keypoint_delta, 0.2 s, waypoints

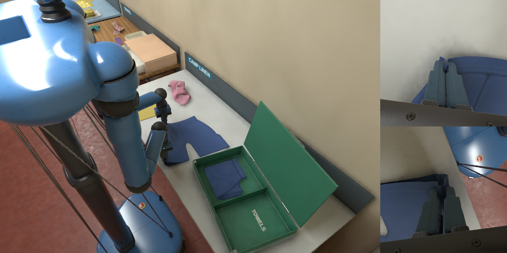R -182 1043 818, 0 100 0, -95 0 -32, 10. L -207 1060 1116, -1 100 0, 93 1 36, 5. Base. Camera 1111, -3 70 71, 100 4 0

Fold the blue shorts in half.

R484496506494501497502500501 L491497506495500497504501502 B500500500
